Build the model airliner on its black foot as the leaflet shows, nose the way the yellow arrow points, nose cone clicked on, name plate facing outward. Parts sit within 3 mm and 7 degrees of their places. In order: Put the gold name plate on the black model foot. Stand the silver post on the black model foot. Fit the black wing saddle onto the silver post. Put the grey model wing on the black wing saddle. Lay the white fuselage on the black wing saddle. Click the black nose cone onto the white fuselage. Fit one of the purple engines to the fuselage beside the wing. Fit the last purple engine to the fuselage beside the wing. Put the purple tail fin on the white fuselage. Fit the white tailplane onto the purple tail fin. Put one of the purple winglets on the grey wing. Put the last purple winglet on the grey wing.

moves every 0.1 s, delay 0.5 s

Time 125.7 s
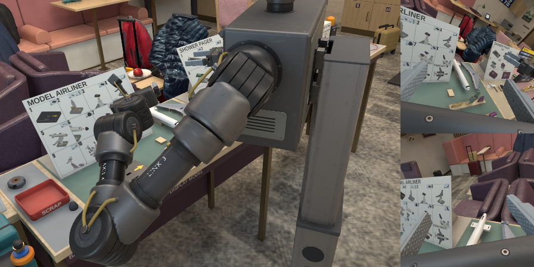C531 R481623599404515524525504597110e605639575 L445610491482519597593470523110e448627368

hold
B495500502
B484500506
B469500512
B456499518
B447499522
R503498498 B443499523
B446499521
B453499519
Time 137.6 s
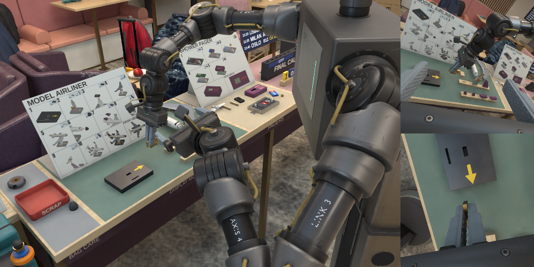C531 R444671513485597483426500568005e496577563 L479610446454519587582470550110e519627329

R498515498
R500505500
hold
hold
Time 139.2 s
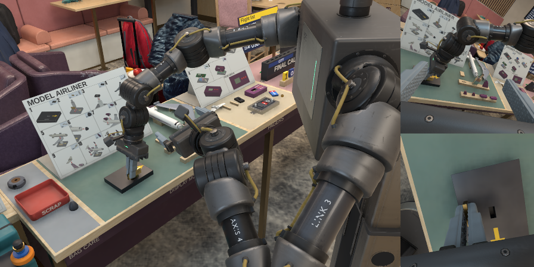C531 R431687491485597483425500566005e487590533 L479610446454519587582470550110e519627329

hold
R500502500
R500505500500500500515
hold
hold
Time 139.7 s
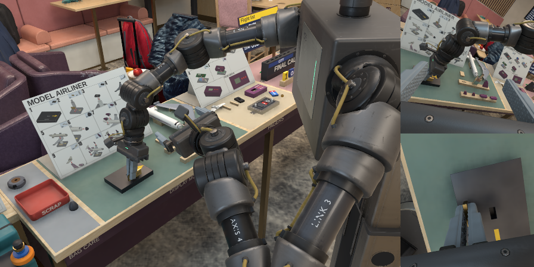C531 R431689491485597483425500566005e487591532 L479610445454519587582470550110e519627329

hold
R501498501
R501488501
R503476504500500501518
R511470515e503476531
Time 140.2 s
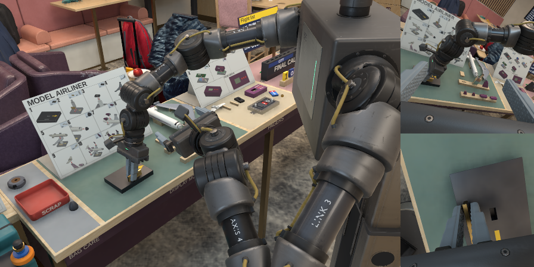C531 R431690491485597483425500566019e487592532 L479610445454519587582470550110e519627329

R521470528e510474545
R526473536499501501500e516477552
R529477539498501501500
R530480540498501501500
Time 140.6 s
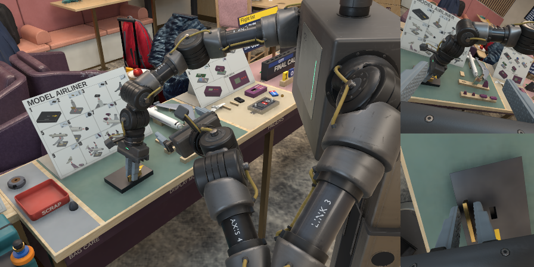C531 R431688491485597483425500566020e487591533 L479610445454519587582470550110e519627329

R530481540498501501500
R531484540498501501500
R530485540498501501500
R531486541498500501500
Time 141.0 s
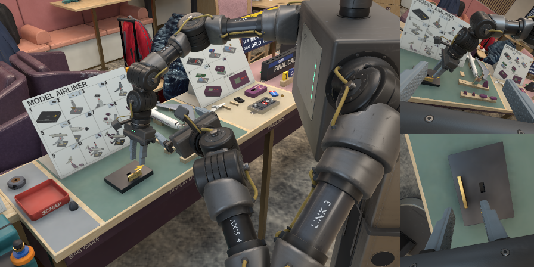C531 R437676501483597483426499567038e490581550 L479610445454519587582470550110e518627329

R531486541498500502500
R531488541498501502500
R531490541498501501500
R531492541498501501500
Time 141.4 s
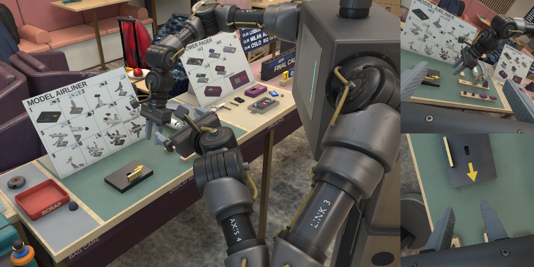C531 R449668519481596481427499568038e502575572 L479610445454519587582470550110e518627329

R530495540e545494524
R525502533
R517507523499500500500
R509507512
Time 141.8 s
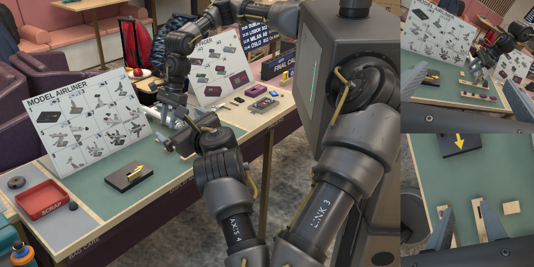C531 R462662536478595478427499569038e519572590 L479610446454519587582470550110e518627329

R503502504
hold
hold
hold
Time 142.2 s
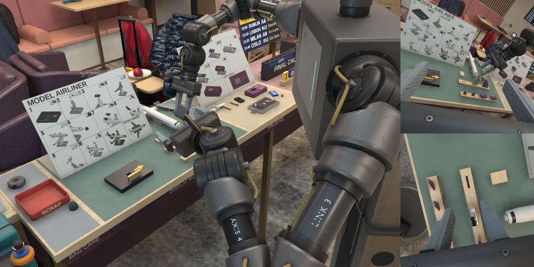C531 R473660553476594476428499569038e536570601 L479610446454519587582470550110e519626329

hold
R500510500
R499520500
R500526500
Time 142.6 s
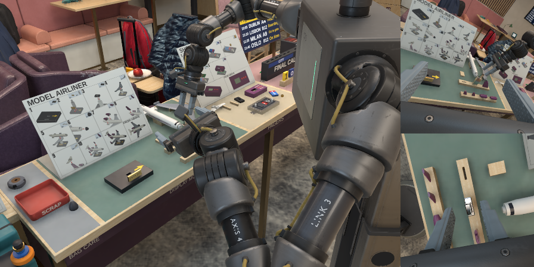C531 R475662556477594475428500569038e540571602 L479610446454519587582470550110e519627329

R500526500
R501526500
R500524500
R500520500
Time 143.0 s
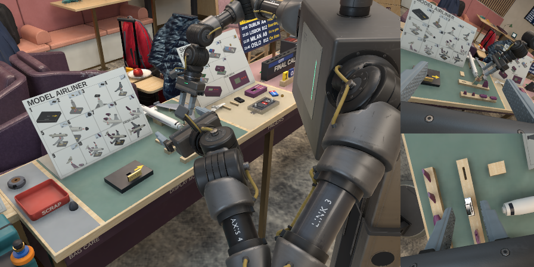C531 R475663556476594475428500569038e539572602 L479610446454519587582470550110e519627329

R500514500
R500507501
R501503500
hold
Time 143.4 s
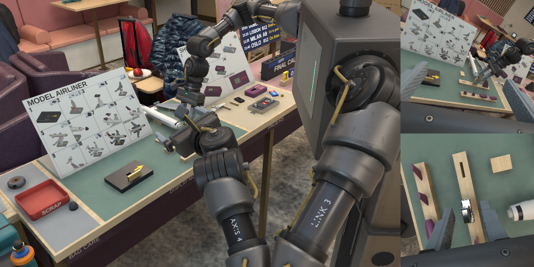C531 R475674556477594475428500569038e537577601 L479610446454519587582470550110e519627329

R501499500500500500462
R500499500
hold
hold
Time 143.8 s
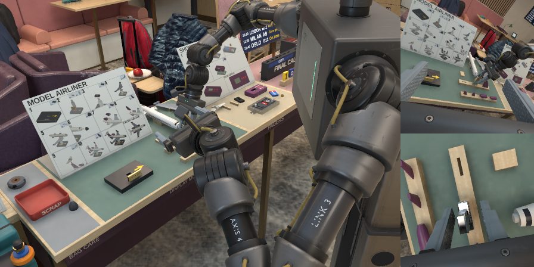C531 R475681556477594476428500569038e536580600 L479610446454519587582470550110e519627329

hold
hold
R500499500
R500492500
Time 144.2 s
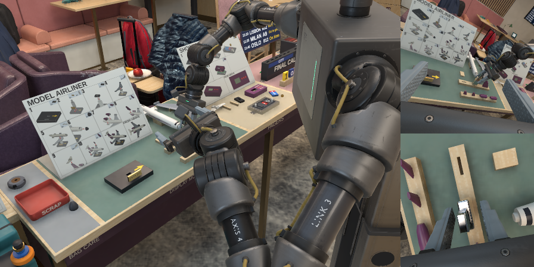C531 R475681556477594476428500569035e536580600 L479610446454519587582470550110e519627329

R500483499
R498472497
R493465492e496481500
R483465481e484482494
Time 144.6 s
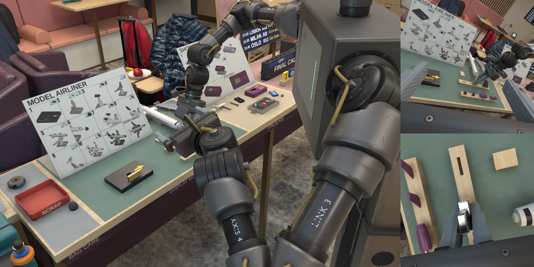C531 R475681556477594476428500569014e536580600 L479610446454519587582470550110e519627329

R473469471
R466478465500499500500
R462485461
R463493460500499500500
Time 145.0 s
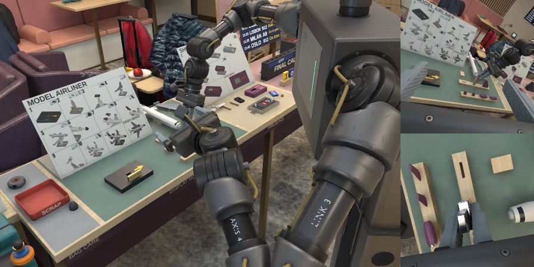C531 R475673556476594476428500569014e537578601 L479610446454519587582470550110e519627329

R463496460
R463500460500499500500
R463504461
R463508460500499501500
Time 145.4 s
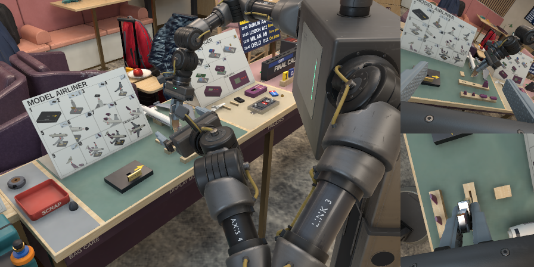C531 R464661543477594475427500569014e527572596 L479610445454519587582470550110e519627329

R463512461e464508457
R465517463500499501500
R469522467
R477525475
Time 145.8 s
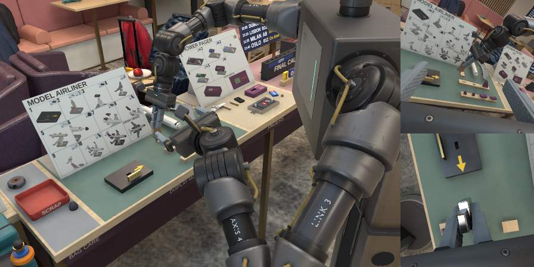C531 R449660525478594475426501568013e510572582 L479610446454519587582470550110e519627329

R486523486
R494514495
R499505500
hold
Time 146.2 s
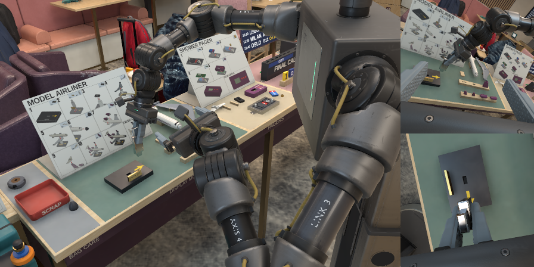C531 R434667509478594475425500567014e496576563 L479610445454519587581470550110e518627329

hold
R496503494
R491506490
R493506491
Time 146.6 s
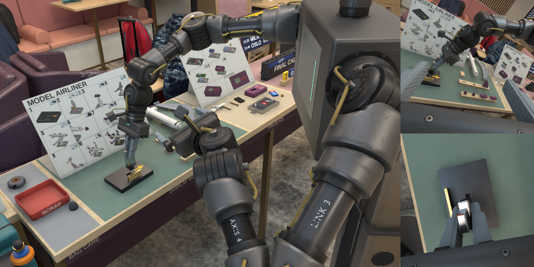C531 R429675503477594475426500567014e491582552 L479610445454519587582470550110e518627329

R497504497
R500503501
R501503501500500500500
R501504500
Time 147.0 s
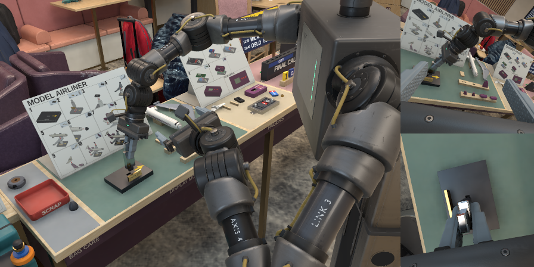C531 R428675501477594474425500567014e491583551 L479610446454519587582470550110e518627329

R500504500
hold
hold
hold
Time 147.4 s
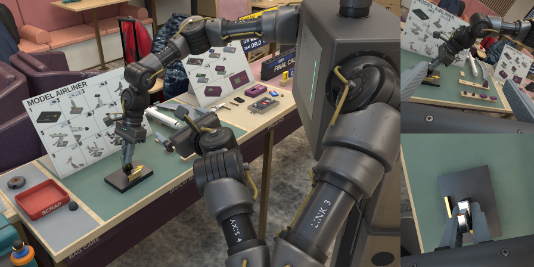C531 R426677500477594475425500567013e490585547 L479610445454519587582470550110e518627329

hold
hold
R501505500
R501509500500500500515
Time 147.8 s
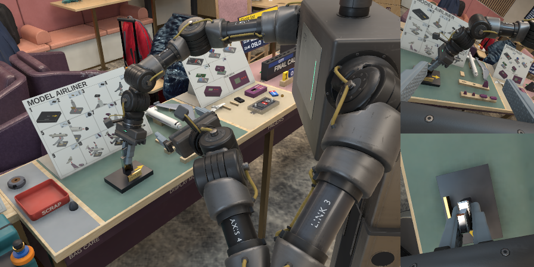C531 R426679500477594475425500567013e489585547 L479610445454519587582470550110e518627329

R501508500
hold
hold
R500498500
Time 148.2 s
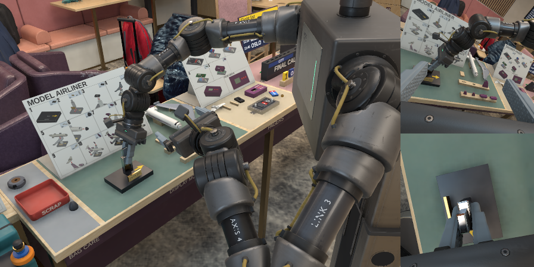C531 R426679500477594475425500567013e489585547 L479610446454519587582470550110e518627329

R500488499
R501477500
R504470505
R509469512
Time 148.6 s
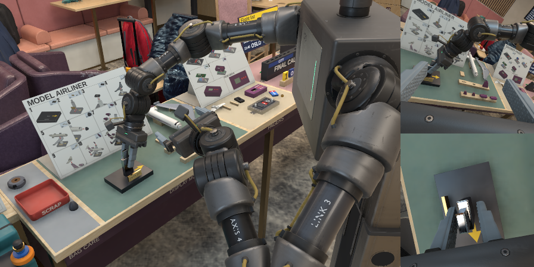C531 R426681500477594475425500567028e490587546 L479610446454519587582470550110e518627329

R519475524500501499500
R528482536500501499538
R534490543500501500500
R536494544
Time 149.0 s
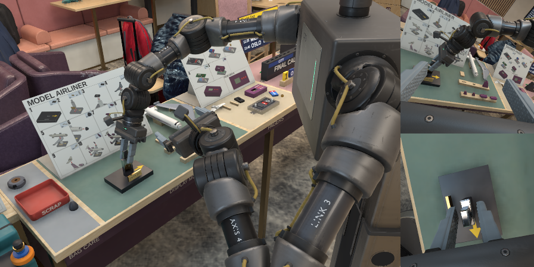C531 R427675500477594475425500567028e490584548 L479610445454519587582470550110e518627329

R535497543500501500500
R535498543500502499500e535492538
R535499543
R535499543499502500500
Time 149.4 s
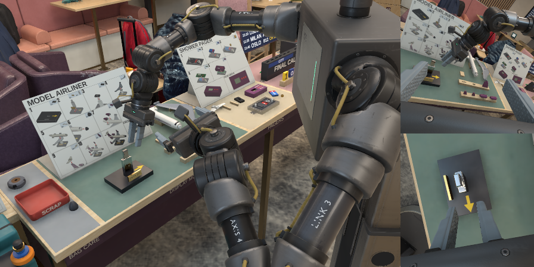C531 R435665512477594475426500568033e495577561 L479610445454519587582470550110e518627329

R535501543
R535501544500502500500
R535501544500502499500
R535501544500502499500
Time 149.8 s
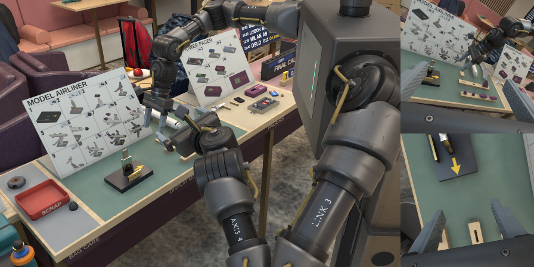C531 R449664531476594476428500569066e508574580 L479610446454519587582470550110e519626329

R535501543500502500500
R535502543500503500500
R535503544500503500500
R535503544500502500500
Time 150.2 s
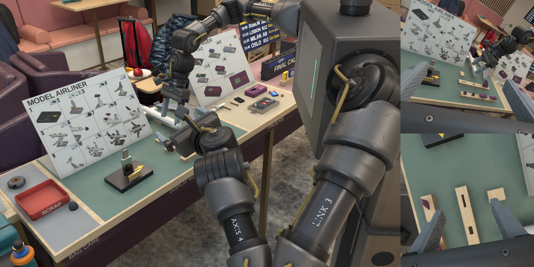C531 R463664550475594476430500571066e525573595 L479610446454519587582470550110e519626329

R535503543500502500500
R534503542500502500500
R534503543500502500500
R535504544500503500500
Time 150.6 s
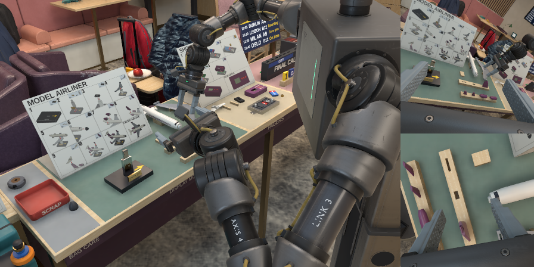C531 R477665569475594477432500574066e544573604 L479610445454519587582470550110e519626329

R535504544
R535505544500502500500
R534505543500502500500
R535506543500502500500e521502499
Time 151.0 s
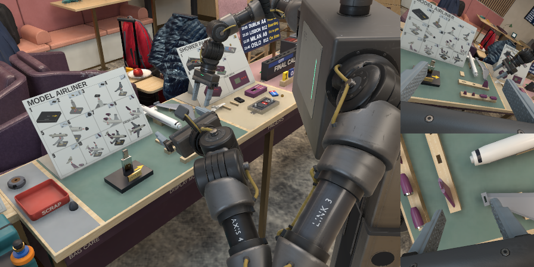C531 R491666587474594477434500575066e562573609 L479610446454519587582470550110e519626329

R534506542500502500500e516503499
R535507543500502500500e512503499
R535508543501502500500
R535509543501502500500
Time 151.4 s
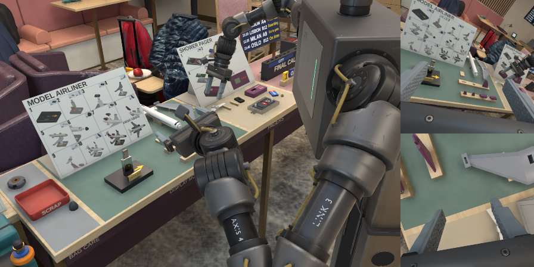C531 R505668607472594478437500578066e576573610 L479610446454519587582470550110e519626329

R534511542
R531513540500501499500
R526515533
R519515524
